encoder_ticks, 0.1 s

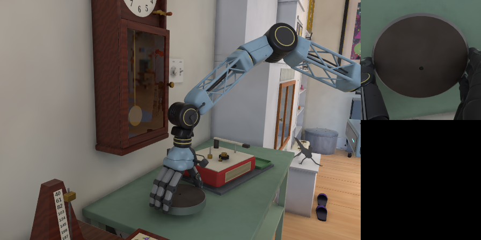R joints -24 62 27 72 151 -51 164, 699 534 790, 1 3 -100, 30 95 3, 152, tips 0 -101 170, 30 95 175, 0 100 171, -30 95 175. Torso joints 472. Camera 333 1314 1220, 42 -89 -19, -90 -43 2
1773,2750,2361,2872,3760,1466,3917,152,0,-101,170,30,95,175,0,100,171,-30,95,175,472

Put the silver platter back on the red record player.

1781,2717,2375,2874,3770,1433,3911,152,0,-76,180,30,79,181,0,87,176,-30,82,181,472
